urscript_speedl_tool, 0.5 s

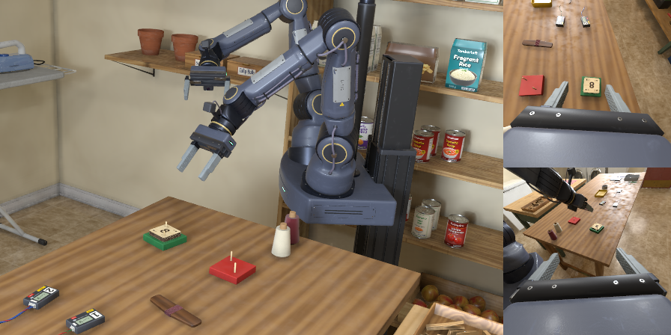R -110 451 1906, 1 46 -89, -100 5 2, 110. L -112 553 1508, -48 70 -52, -74 0 68, 71. Camera 738, 2 33 94, 100 -7 0

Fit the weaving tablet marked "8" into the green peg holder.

halt
